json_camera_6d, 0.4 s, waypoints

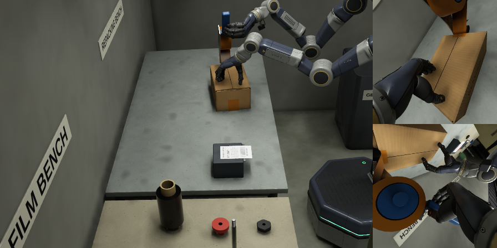R 178 -421 2063, -99 5 10, -1 85 -52, 16, tips 16 26 124, 20 57 124, 4 57 126, -13 58 120, -27 55 109. L 201 -198 2040, 6 83 55, 82 27 -50, 77, tips 14 -1 124, 21 -93 125, 4 -92 125, -13 -94 121, -28 -96 107. Base. Camera 1113, -8 -83 -56
{"right": {"position": [0.178, -0.421, 2.063], "rotation": [0.112, 0.520, 0.847, -0.005, 0.852, -0.523], "gripper": 0.016, "thumb": [0.016, 0.026, 0.124], "index": [0.020, 0.057, 0.124], "middle": [0.004, 0.057, 0.126], "ring": [-0.013, 0.058, 0.120], "little": [-0.027, 0.055, 0.109]}, "left": {"position": [0.201, -0.198, 2.040], "rotation": [0.568, -0.487, 0.664, 0.820, 0.273, -0.502], "gripper": 0.077, "thumb": [0.014, -0.001, 0.124], "index": [0.021, -0.093, 0.125], "middle": [0.004, -0.092, 0.125], "ring": [-0.013, -0.094, 0.121], "little": [-0.028, -0.096, 0.107]}, "base": [0.000, 0.000, 0.000]}

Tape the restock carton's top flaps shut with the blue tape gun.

{"right": {"position": [0.182, -0.386, 2.027], "rotation": [0.108, 0.459, 0.882, -0.023, 0.888, -0.459], "gripper": 0.001, "thumb": [0.024, 0.065, 0.108], "index": [0.020, 0.049, 0.121], "middle": [0.005, 0.051, 0.123], "ring": [-0.012, 0.054, 0.118], "little": [-0.029, 0.052, 0.107]}, "left": {"position": [0.204, -0.192, 2.043], "rotation": [0.567, -0.489, 0.663, 0.821, 0.267, -0.505], "gripper": 0.078, "thumb": [0.015, 0.000, 0.124], "index": [0.021, -0.094, 0.125], "middle": [0.004, -0.093, 0.125], "ring": [-0.013, -0.095, 0.121], "little": [-0.027, -0.096, 0.107]}, "base": [0.000, 0.000, 0.000]}
